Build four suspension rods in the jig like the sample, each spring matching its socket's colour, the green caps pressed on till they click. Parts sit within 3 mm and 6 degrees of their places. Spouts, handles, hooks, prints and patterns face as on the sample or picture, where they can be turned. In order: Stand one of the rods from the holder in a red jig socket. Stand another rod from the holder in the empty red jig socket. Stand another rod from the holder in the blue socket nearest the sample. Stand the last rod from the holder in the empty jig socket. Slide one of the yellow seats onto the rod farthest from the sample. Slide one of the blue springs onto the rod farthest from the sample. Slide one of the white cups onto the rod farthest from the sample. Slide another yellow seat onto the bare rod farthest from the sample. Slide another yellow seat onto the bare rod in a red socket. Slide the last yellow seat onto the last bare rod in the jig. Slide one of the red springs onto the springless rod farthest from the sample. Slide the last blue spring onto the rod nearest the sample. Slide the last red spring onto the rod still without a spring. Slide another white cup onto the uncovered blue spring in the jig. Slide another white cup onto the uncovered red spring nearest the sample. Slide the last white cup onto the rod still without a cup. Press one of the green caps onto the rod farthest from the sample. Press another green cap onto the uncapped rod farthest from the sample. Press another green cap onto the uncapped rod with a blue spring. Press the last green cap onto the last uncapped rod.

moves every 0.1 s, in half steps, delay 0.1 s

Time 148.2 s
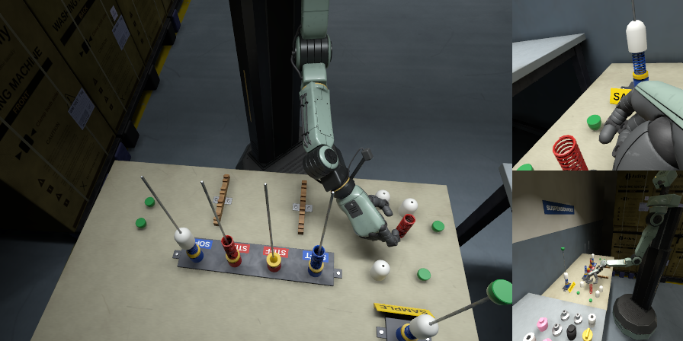C556 R575703338574567505506500400021t522528629i523584631m508552589r487549579e530648450

R522512501
R543522501
R549522502
R541518502
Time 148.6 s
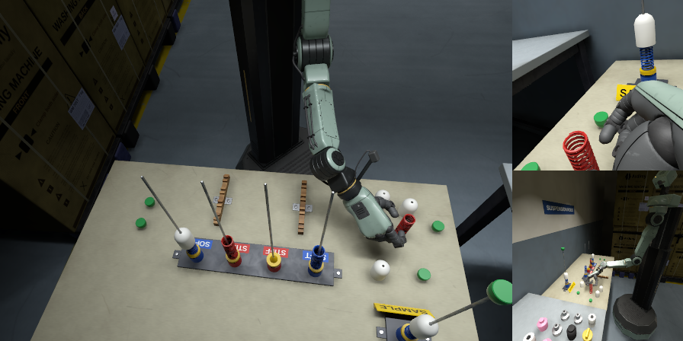C556 R583706339574567505506501400021t522528629i523584631m508552589r487549579e531648449

R523512503
hold
hold
hold
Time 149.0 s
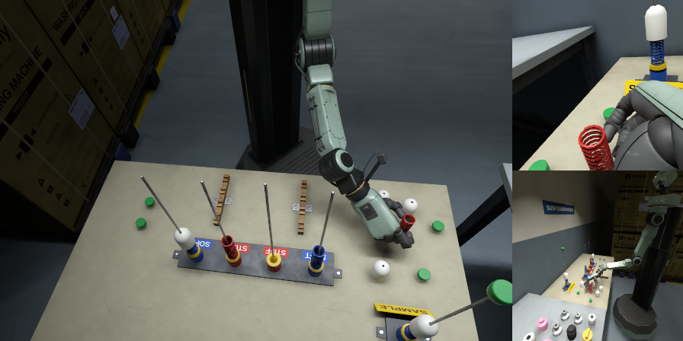C556 R585708339574567504506500400021t522528629i523584631m508552589r487549579e532648448

Rt500502500i500498500
Rt501505500i501495500
hold
Rt500504500i500495500
Ri500495500
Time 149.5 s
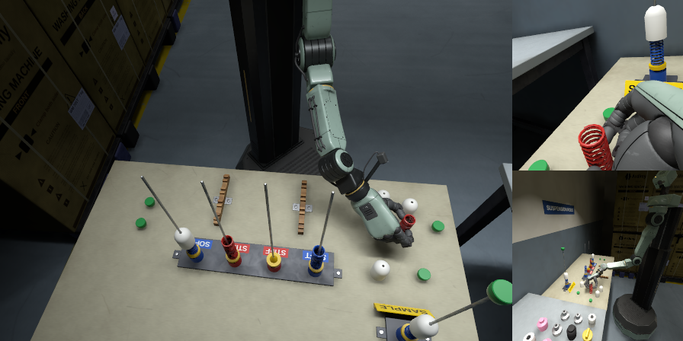C556 R585708339574567504506500400014t522533629i523579631m508552589r487549579e532648448

Rt500497500i500499500
Rt500500498i500498498m500500499r500500499
Rt501504497i501496497m500500496r500500496
R500496500t501507497i501494497
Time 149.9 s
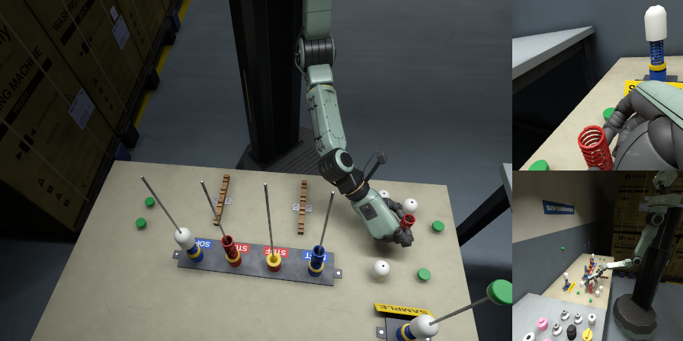C556 R585708339574567504506500400013t522532628i524577630m508552588r487549578e532648448

R498480500500502500500m500500496r500500496
R492462499500504500500t500506498i501493498m500500496r500500497
R474446500500512500500m500500496r500500497
R453432499498522500500m500500496r500501497
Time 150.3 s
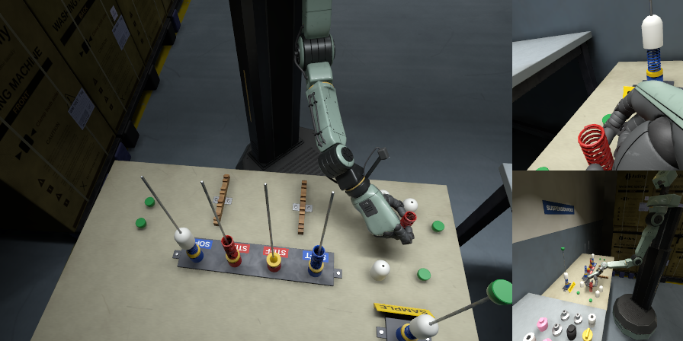C556 R583700338574567501501500400012t523534628i523577630m508552582r487549573e531649453

R439426501500528500500m500500496r500501497
R436424502500530498500
R435422500500532498500m500501497r500501497
R435422498500532500500
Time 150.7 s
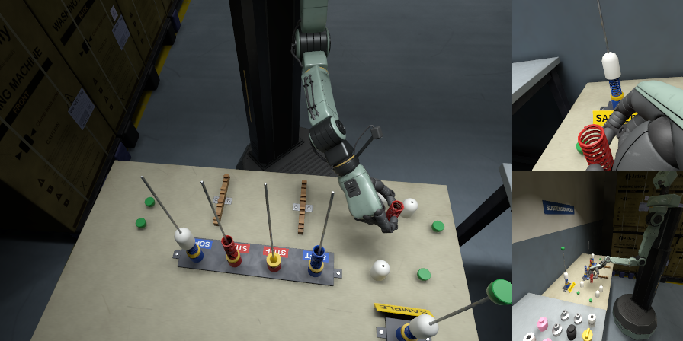C556 R568683338573567483477500403012t523534629i523577630m508553578r487550570e530650464

R433422498500532500500
R433424500500532500500m500501499r500501499
R433424500500532500500
R433424498500534500500
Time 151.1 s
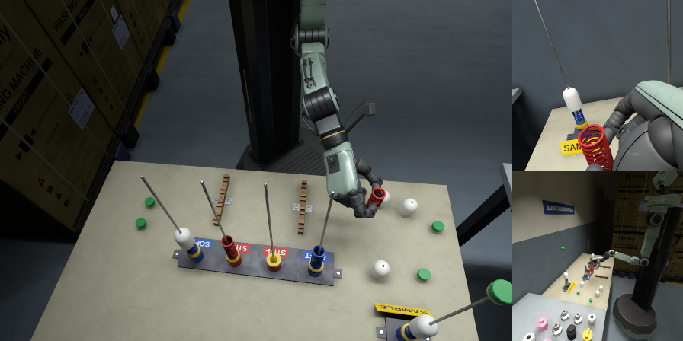C556 R553666337566567466454500411012t523534629i523577630m508554576r487551568e530650469

R435422498500534500500
R435422498500534500500
R435424496500532502500
R434424494500530502500
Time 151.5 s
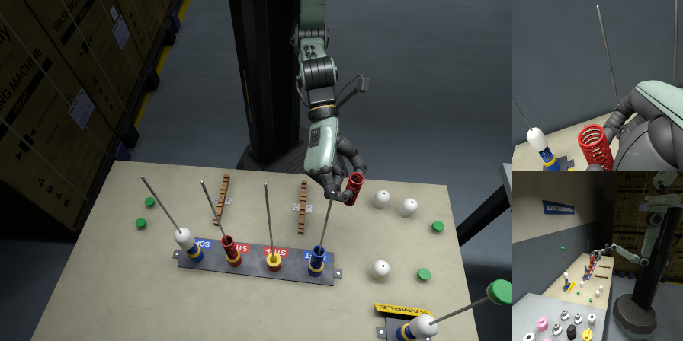C556 R538649336555567450433500426012t523534629i523577630m508554576r487551568e530650467

R434422492500526500500
R434422492500522500500
R432424492500520502500
R434424490500520502500
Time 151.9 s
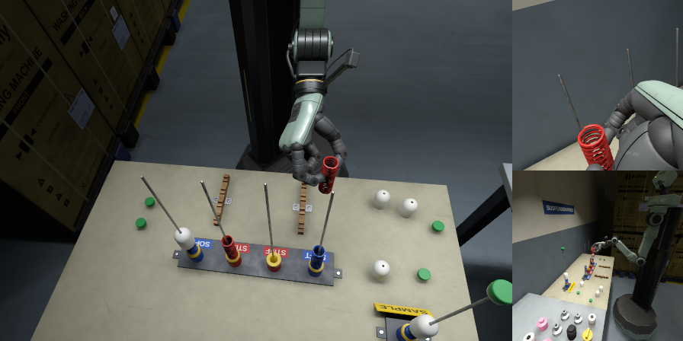C556 R522632335545566440420500440012t523534629i523577630m508554576r487551568e528649457

R434422490500522500500
R434422490502522500500
R436422490502520502500
R433424488500520502500
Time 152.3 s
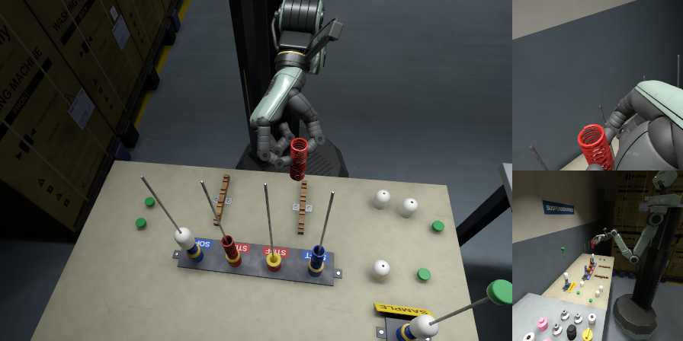C556 R507614333535567434412500453012t523534629i523577630m508554576r487551568e524646441

R435424488500522502500
R440428489500520500500
R456444489500516500500
R470462489500512502500
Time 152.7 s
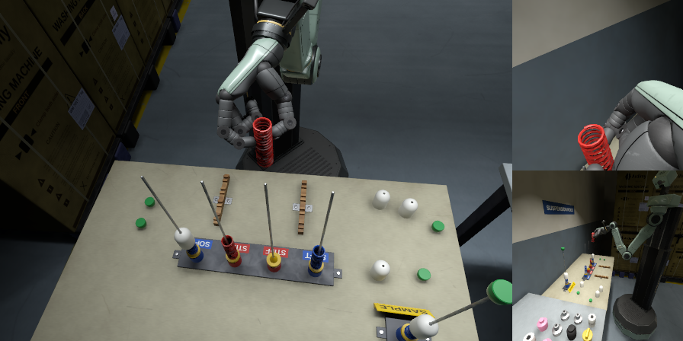C556 R494599330525567430406500467012t523534629i523577630m508554576r487551568e518639425

R487480492
hold
hold
hold
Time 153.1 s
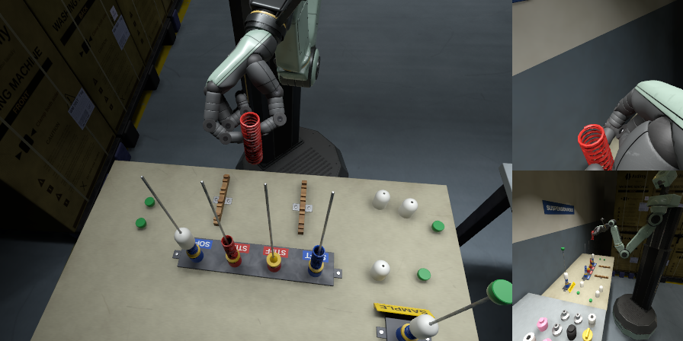C556 R492597329523567429405500469012t523534629i523577630m508554576r487551568e517637422

hold
R508500476500500498500
R515500455497500496500
R518504449
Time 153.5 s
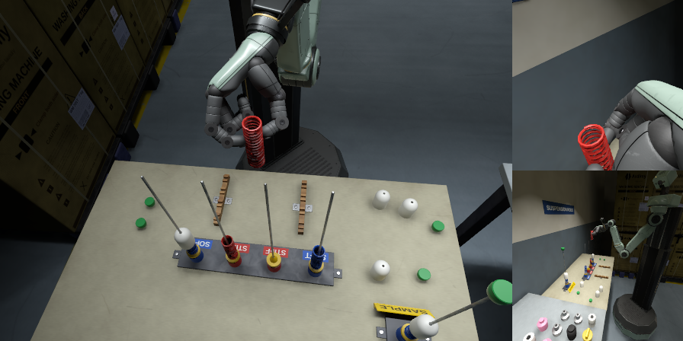C556 R493597324524566429405501469012t523534629i523577630m508554576r487551568e518636420

R517510455498500498500
R510522472
R503536491
R500556500
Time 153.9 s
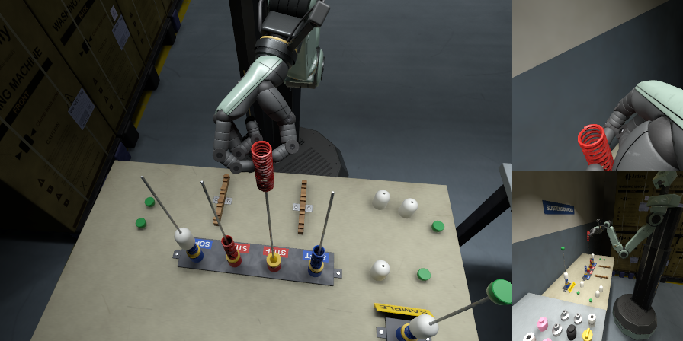C556 R496602317524565428405501469012t523534629i523577630m508554576r487551568e520637420

R500574502
R500592500
R500602500
R500608502
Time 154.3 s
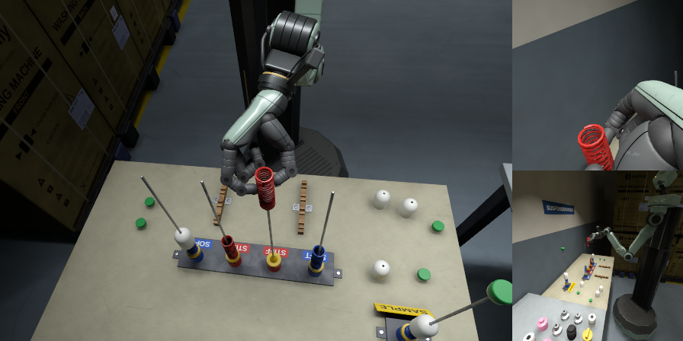C556 R496622317524565428405501469012t523534629i523577630m508554576r487551568e523643434

R500608502
R500608502
R500608502
R500608502
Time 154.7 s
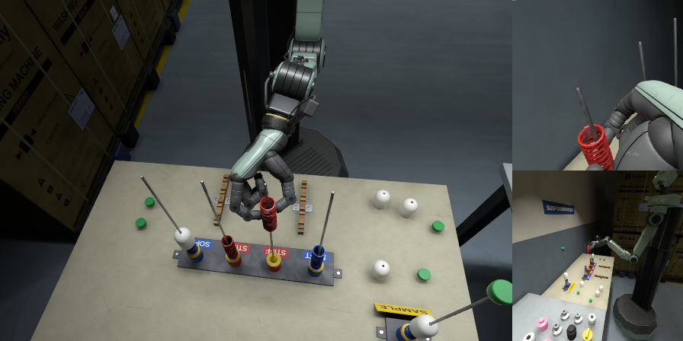C556 R496646317524565428405501469012t523534629i523577630m508554576r487551568e525647447

R500608500
R500610500
R500608500
R500606502
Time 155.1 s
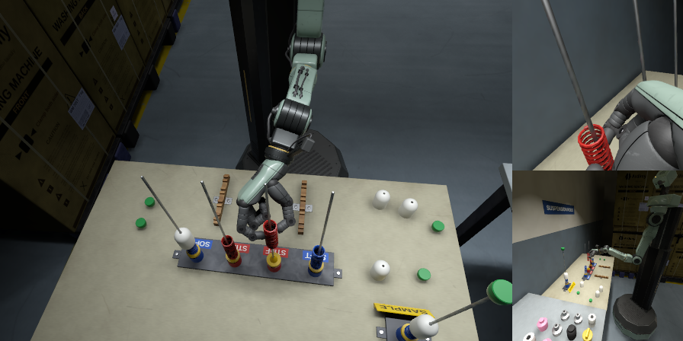C556 R496671317524565428405501469012t523534629i523577630m508554576r487551568e527649454

R500600502
R500582500
R498562500
R498544500
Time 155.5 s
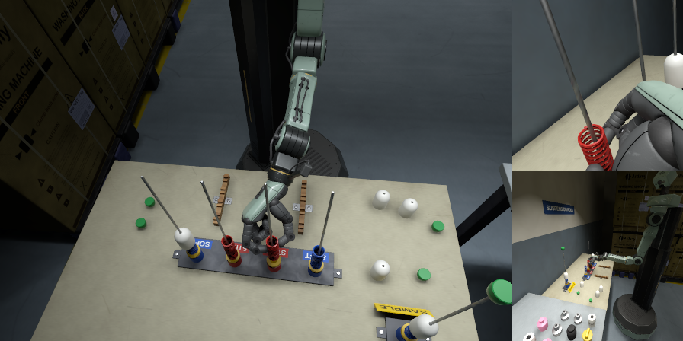C556 R496689317524565428405501469012t523534629i523577630m508554576r487551568e527649455

R500534500
R500518500
hold
hold
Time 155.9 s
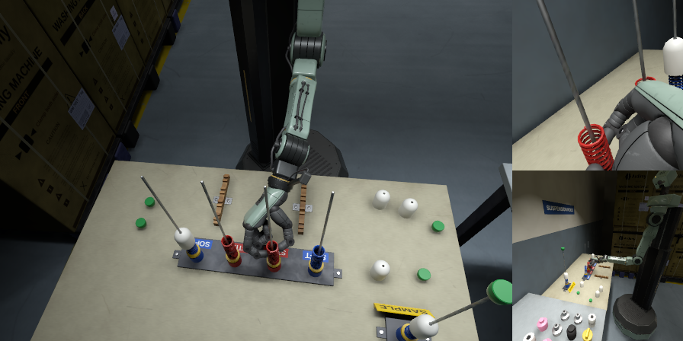C556 R496694317524565428405501469012t523534629i523577630m508554576r487551568e527649454

Rt500503499i501496499
R500500500500498500500t500500499i500499500
R500500500500496500500t500499500i500501500
R499500504500496500500t500499500
R493500521t500499500i500501500
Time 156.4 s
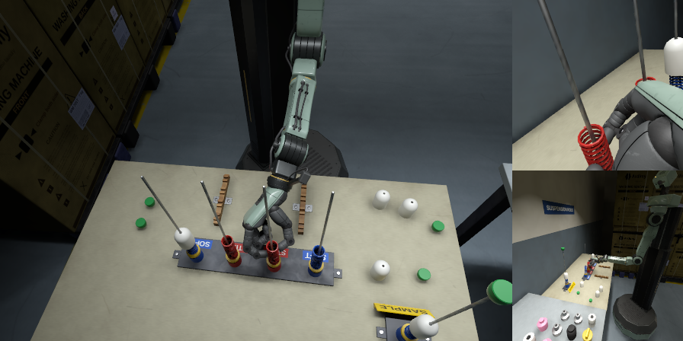C556 R496694317525565428406501467014t523533629i523578630m508554576r487551568e527649455

R488500540t500498500i500501500
R495500547500496500500t500494500i499505499m500500501r500500501
R509500545502490500500t500491502i499509500m500499506r500498505
R532502550504482501500t500493501i499509500m500498509r500499506
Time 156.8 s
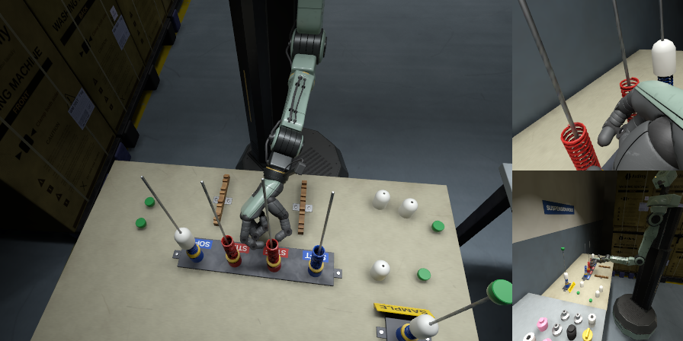C556 R495694324527565429406501465018t523530629i523580630m508554576r487551568e528650461

R555506556507474503500t499497499m500498509r500499506
R570506560507468505500m500500507r500499506
R576506557505464503500r500499505
R578508548502464502500r500499504
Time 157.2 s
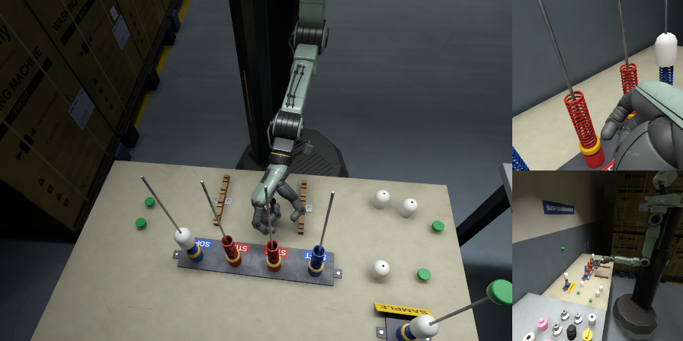C556 R508695339539569440416501446028t522524628i522589630m508552588r487549577e532650477

R577510539500464500500m500500501
R571512529498464498500
R565512524498464498500
R560512523500462498500
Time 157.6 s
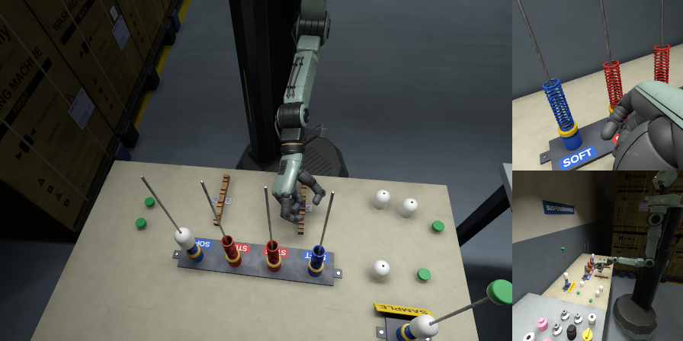C556 R525698348553570452433500426028t522524628i522589630m508552589r487548579e533649483

R560510521502462500500m500500501
R560510519502464500500
R557512517500464500500
R557512517500464502500
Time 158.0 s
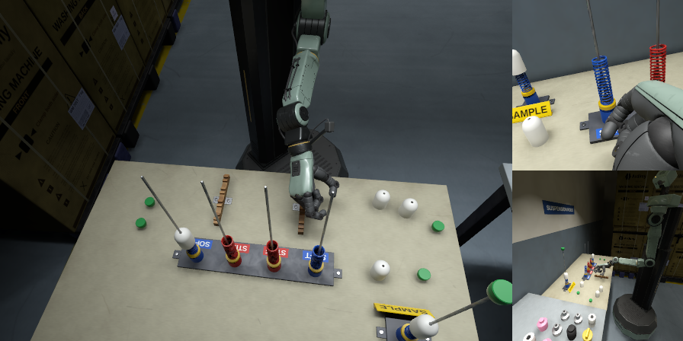C556 R539700353564570468456500410028t522524628i522589630m508552590r487548579e533650482

R559512517502464502500
R559512517502464502500
R559514517500464502500
R564516518500464502500
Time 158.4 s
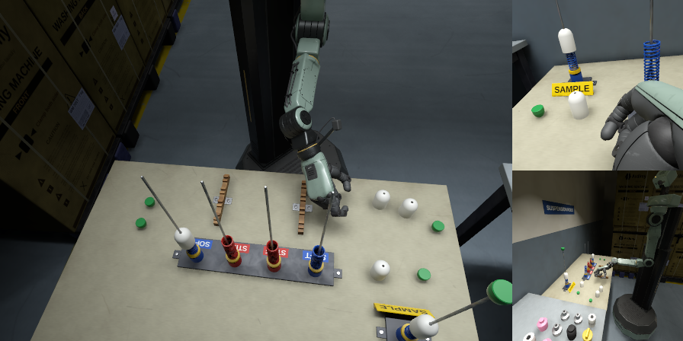C556 R552703358568572487481500402028t522524628i522589630m508552590r487548579e532650478

R563516516500466502500
R552516512500476502500
R540518508502484500500
R521510505
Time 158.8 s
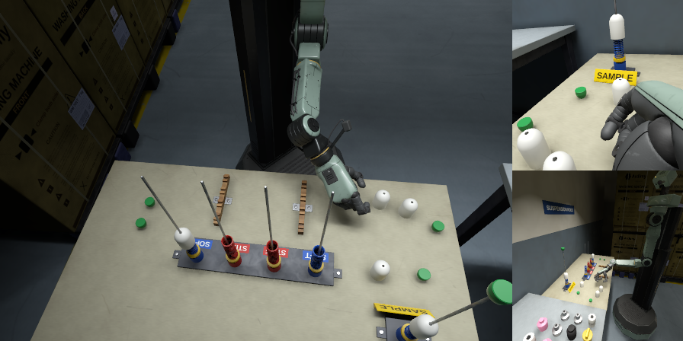C556 R564706362568573502503500400028t522524628i522589630m508552590r487548579e530650474

R506502501500498500500
hold
hold
R512510500
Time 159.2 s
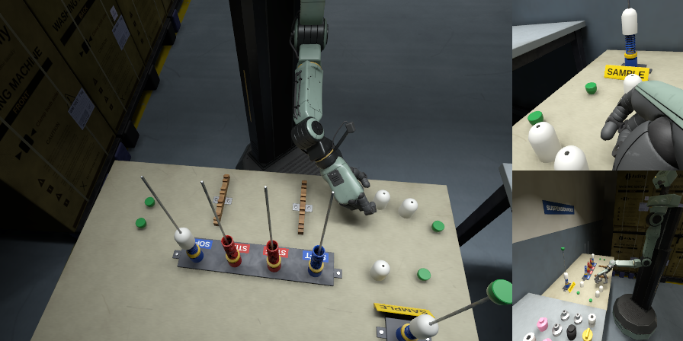C556 R566707363568573503505500400028t522524628i522589630m508552590r487548579e530650474

R524520500
R533528501
R537530502
R531526503
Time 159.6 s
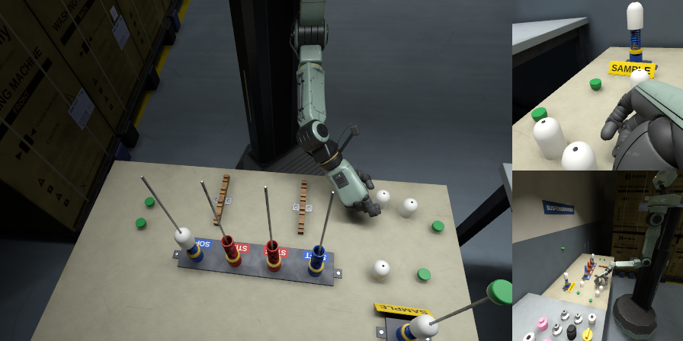C556 R572712363568573504505500400028t522524628i522589630m508552590r487548579e530650473

R521518503
R510508500
hold
hold
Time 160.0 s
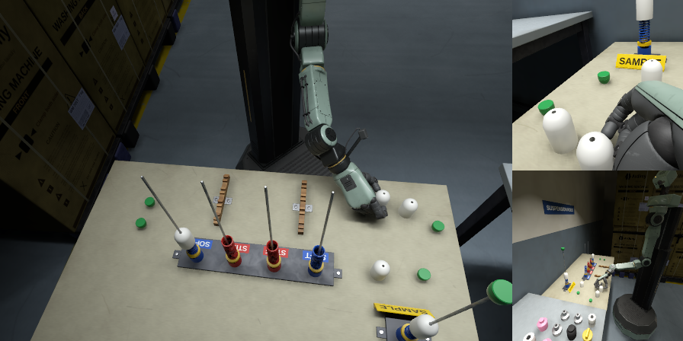C556 R576715363568573503505500400028t522524628i522589630m508552590r487548579e530650473

hold
Rt500503500i500497500
Rt500505500i500495500
hold
Rt500503500i500495500
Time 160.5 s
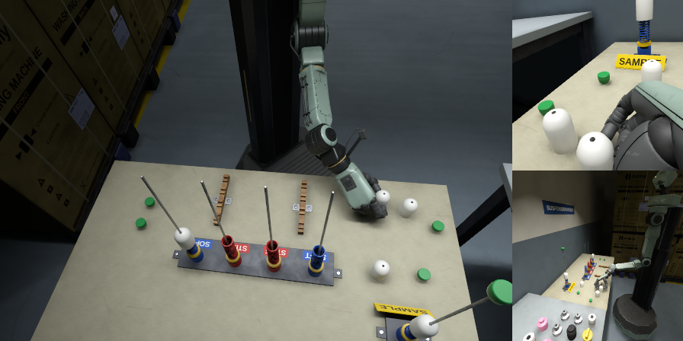C556 R576715363568573503505500400022t522528628i522585630m508552590r487548579e530650473

Rt500502500i500495500
Rt500498500i500499500
Rt500501500i500498499m500500498r500500499
Rt501505499i501496498m500499496r500500496
R500488500t501507498i501494497
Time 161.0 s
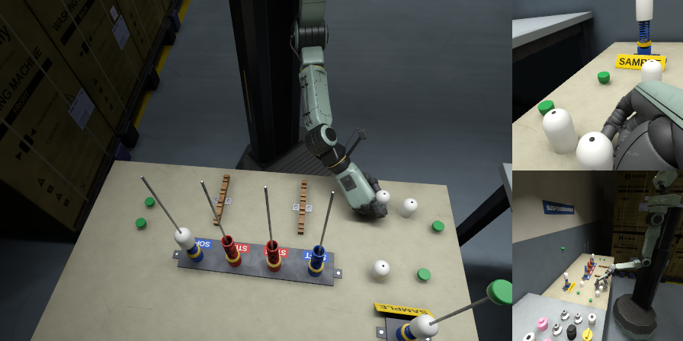C556 R576715363568573503505500400021t522528629i523583630m508552589r487548579e530650473

R498468498500502500500t501507498i501493498m500500496r500500496
R487446494500508500500t501507498m500500496r500500497
R471426484500516500500m500500496r500500497
R458412478500522500500i501493498m500500496r500501497
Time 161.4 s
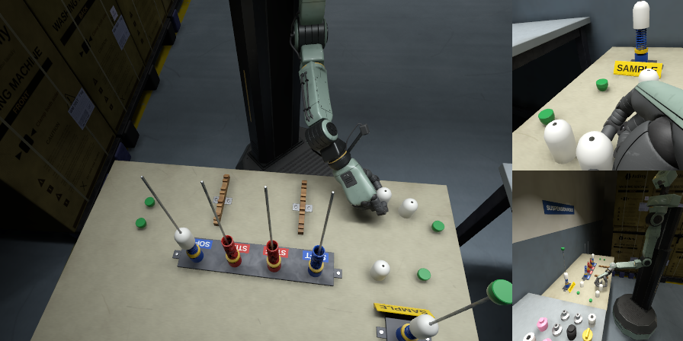C556 R574706362568573500501500400019t522529629i523582630m508552583r487548574e530650477

R454408475500526500500m500500496r500501497
R451410473500528500500
R451410473500530500500m500500497r500501497
R451408473500532500500
